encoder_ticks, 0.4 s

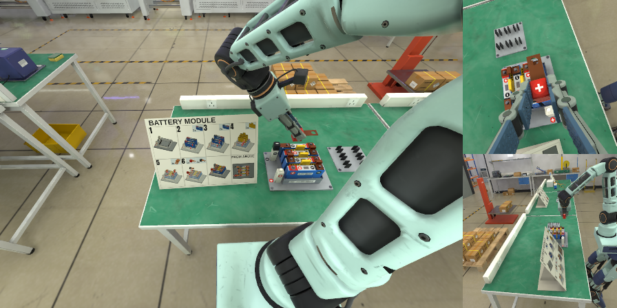R joints 67 8 89 121 135 -82 130, 363 -76 1128, -1 -66 -75, -100 1 0, 23. Torso joints 361. Base. Camera -5 133 1490, 62 -3 -78, -4 -100 0
2810,2136,3062,3430,3585,1110,3530,23,361,0,0,2048

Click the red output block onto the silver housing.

2582,2268,2873,3492,3484,1129,3695,13,360,0,0,2048
